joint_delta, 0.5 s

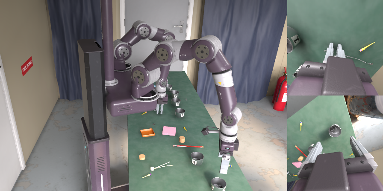R joints 55 42 21 96 1 21 -22, 290 -513 154, 1 -1 -100, -54 -84 0, 94. L joints -1 48 49 93 2 -10 -119, 319 185 14, 0 1 -100, -89 46 1, 15. Torso joints 836. Base. Camera -340 -1193 882, 33 83 -44, 93 -36 2

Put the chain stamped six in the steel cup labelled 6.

R500500500500500501500500 L394496524514485469622500 B500500500
